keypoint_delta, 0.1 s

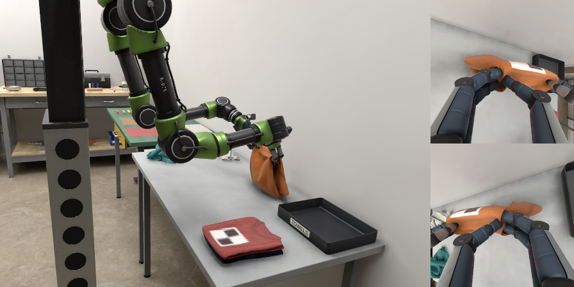R 257 385 1248, 31 80 52, 37 41 -84, 0, tips 0 -8 143, 12 7 145, -12 8 145. L 200 385 1378, 59 80 -13, 37 -41 -83, 0, tips 0 8 143, 12 -8 145, -12 -8 145. Base. Camera 1372, 1 27 96, 100 -5 0

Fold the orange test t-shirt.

R468510487505495505508499497t500507497i500495498m500494498 L468510485508494501505498509t500493497i500505498m500505498 B500500500
